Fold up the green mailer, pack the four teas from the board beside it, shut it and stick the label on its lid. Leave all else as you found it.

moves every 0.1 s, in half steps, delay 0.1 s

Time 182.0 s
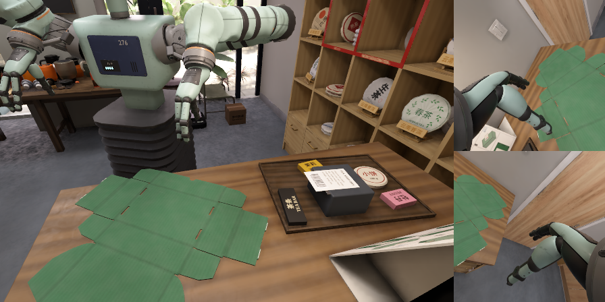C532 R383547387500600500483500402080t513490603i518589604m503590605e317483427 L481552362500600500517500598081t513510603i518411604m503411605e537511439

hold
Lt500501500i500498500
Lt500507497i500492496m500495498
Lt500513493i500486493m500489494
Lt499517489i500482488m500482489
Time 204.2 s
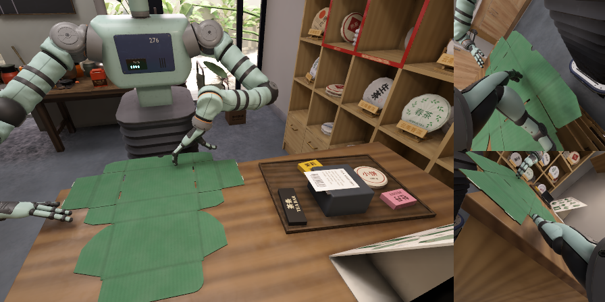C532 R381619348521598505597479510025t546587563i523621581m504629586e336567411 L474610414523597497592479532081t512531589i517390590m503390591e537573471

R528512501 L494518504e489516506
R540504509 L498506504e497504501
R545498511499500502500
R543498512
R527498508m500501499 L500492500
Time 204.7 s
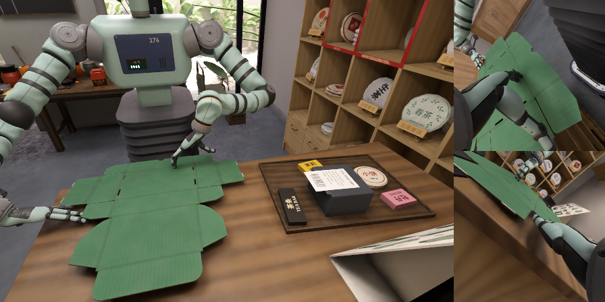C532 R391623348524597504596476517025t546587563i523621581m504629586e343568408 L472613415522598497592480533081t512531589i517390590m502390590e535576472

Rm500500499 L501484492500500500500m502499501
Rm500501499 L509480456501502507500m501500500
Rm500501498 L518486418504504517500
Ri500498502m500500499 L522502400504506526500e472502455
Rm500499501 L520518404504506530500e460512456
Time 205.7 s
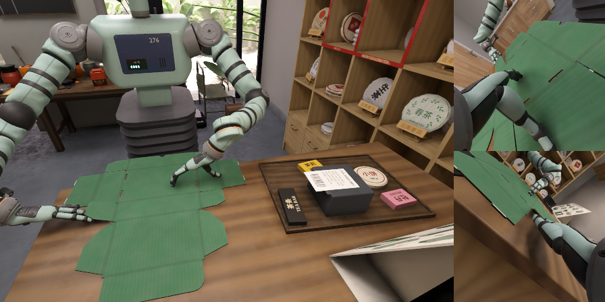C532 R394623349524597504596476517024t546587563i522620582m503629586e344569408 L476617391499600499596501527081t512532588i517390589m504387588e528577461

R507442503497500523500 Li501500501m499503504
R516436507495500526500m501501499 Lt501499501
R526440509495500526500m501501498 Li501501501m499504505
R538446512497498527500 Lt501499501m498505506
R545456513498498525500m501502497
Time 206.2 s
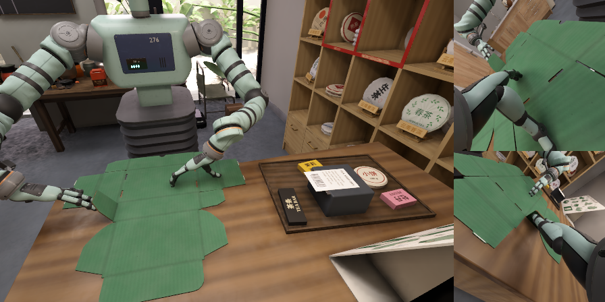C532 R397608351501600500599499517024t546587563i522620581m503627587e338563407 L476617390499600499596501527081t513532588i518389589m505387588e527577461

R549470513496500524500m501502498 Lm498506506
R549482513496500524500m501501499 Lm497506506
R546496514497500523500m500501499 Li500502501m497507507
R545508513497500521500m500501499
R537516510497498516500 Lt500499502m497508508
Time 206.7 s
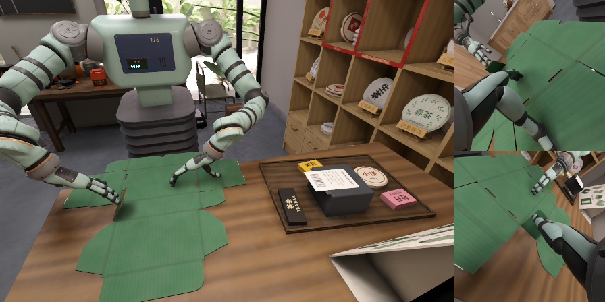C532 R408603355479598496596521516024t546587563i522620581m504628586e345556400 L476617390499600498596501527081t513532588i518389589m504387589e527577461

R530522507498498514500
R518524504498500510500m500501499 Lt500498502m497509507
R511522500499500508500 Li500501501
R506512501m500501499 Lm496510507
R498498499500500500500
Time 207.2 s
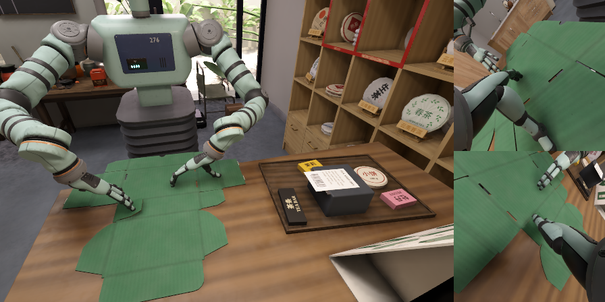C532 R415609357467594494593534516025t546587563i522620581m504630585e353557398 L476617390499600498596502527081t513532588i518390590m504387590e527577461

R487472501501502498500 Lm496510507
R475442507502506496500m501500500 Lt500498503m497511507
R470432519501510494500m501499501 Lm496511507
R468438534501512492500m500499501
R468444547502514490500m500499501 Lm496512508
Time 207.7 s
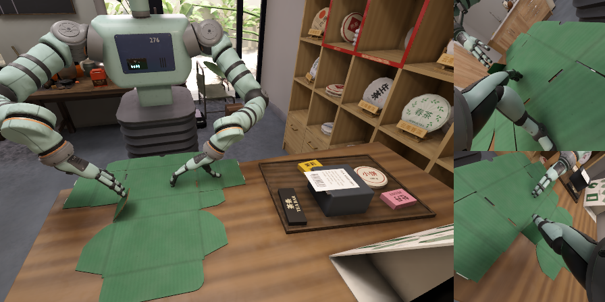C532 R411599359470595495594530512025t546587563i522620581m504630585e345553399 L476617390498600498596502527081t513532588i518390590m504387590e527577461

R472452553504514491500 Li501500501
R485472535505510493500 Lt500497503
Lm497513508
hold
Lm497514508
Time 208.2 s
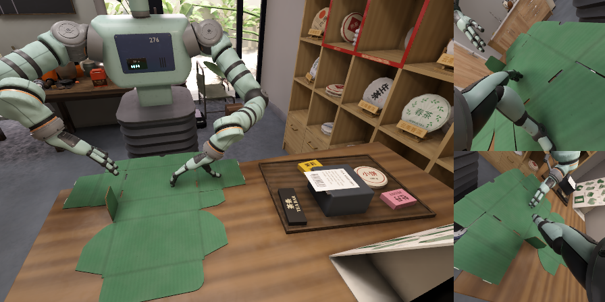C532 R406589370476597499597524503025t546587563i522620581m504629585e332548403 L476617391498600498596502527081t512532588i518390590m503387590e527577461

R499498497
hold
Rt504499500i500500501 Li500501500m497515508
Rt520482507i499497503m500498502 Lt500497504
Rt525454522i497493506m500495503 Li500500499
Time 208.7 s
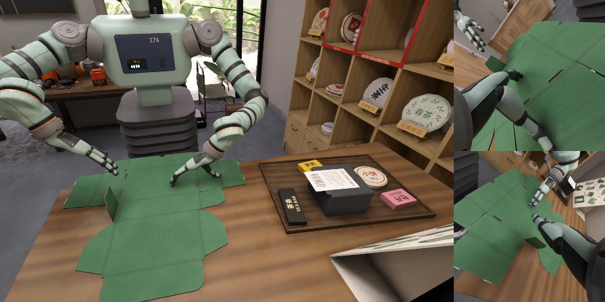C532 R406589370476597499597524503026t548586563i522621581m504629585e332548403 L476617390498600498596502527081t513532588i518390590m504388590e527577461

Rt508426532i496492506m500486505
Rt471410527i496493505m500485503 Lt500496504m497515508
Rt444418509m500490501 Lm497516508
Rt452450498m500495500
Rt470473490i500499501
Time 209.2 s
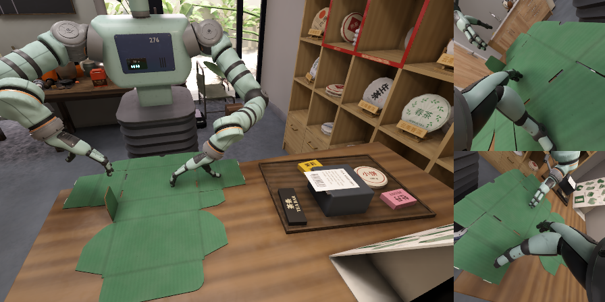C532 R406589370476597499597524503080t533485598i518611589m504612591e332548403 L476617390499600498596502527081t513532588i518390589m504388590e527577461

Lm497517508
R501500498t497495496
hold
Rt499500499 Lm497517509
R507510523500500491500t499500499 Lt501495504
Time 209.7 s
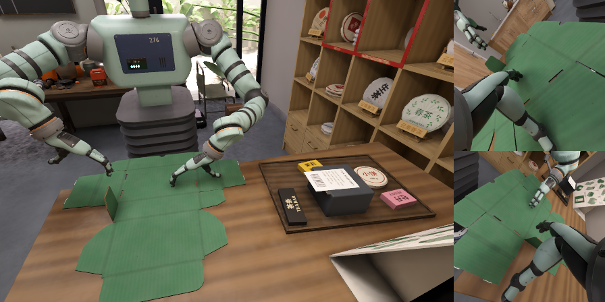C532 R406589370476597499597524503080t514469590i518610590m504611591e332548403 L476617390499600498596502527081t513532588i518390589m504388590e527577461

R517526562500500480500 Lm497518509
R521534586501500472500
R522536590503500469500 Lt500495505
R523538591503500469500
R528538591503500469500e473570571 Lm497519509
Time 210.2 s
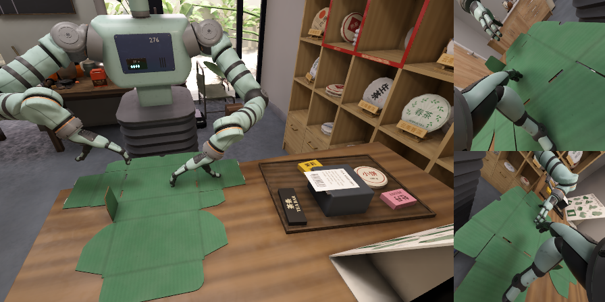C532 R412597390498600499600502503080t513469589i518610590m504611591e324558413 L476617390498600498596502527081t513532588i518390589m503388590e527577461

R530538592503500469500e481574579
R530538592503500469500e486570588
R529540589500504470500 Lm497519510
R527546584500508470500 Lt501494505m497520510
R526552579500512470500
